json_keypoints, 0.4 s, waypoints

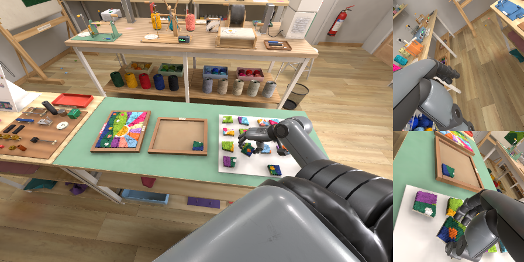R 306 -429 68, -1 0 -100, 91 40 0, 42, tips 17 18 123, 26 76 125, 6 77 124, -13 42 57. L 483 477 309, 0 1 -100, -39 -92 -1, 96, tips 17 13 122, 29 -106 123, 6 -107 125, -18 -107 121. Base. Head -31 50. Camera 115 -39 632, 55 -33 -77, -52 -85 0
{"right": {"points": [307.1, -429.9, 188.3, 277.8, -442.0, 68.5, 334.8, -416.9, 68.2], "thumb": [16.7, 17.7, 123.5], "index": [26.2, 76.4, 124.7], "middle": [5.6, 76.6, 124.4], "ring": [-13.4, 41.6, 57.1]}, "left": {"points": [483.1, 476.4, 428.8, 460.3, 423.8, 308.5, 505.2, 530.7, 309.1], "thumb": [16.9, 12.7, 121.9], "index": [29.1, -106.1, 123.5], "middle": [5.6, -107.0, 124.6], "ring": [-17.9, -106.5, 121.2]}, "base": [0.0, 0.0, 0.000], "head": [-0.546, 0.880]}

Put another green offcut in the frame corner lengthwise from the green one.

{"right": {"points": [428.4, -351.3, 187.6, 404.4, -353.9, 67.7, 451.3, -347.8, 67.5], "thumb": [17.5, 27.8, 121.8], "index": [25.3, 70.4, 123.9], "middle": [5.6, 70.7, 122.8], "ring": [-13.4, 42.0, 56.7]}, "left": {"points": [483.8, 476.3, 428.5, 460.9, 423.6, 308.2, 505.8, 530.6, 308.7], "ring": [-18.0, -107.0, 121.0]}}
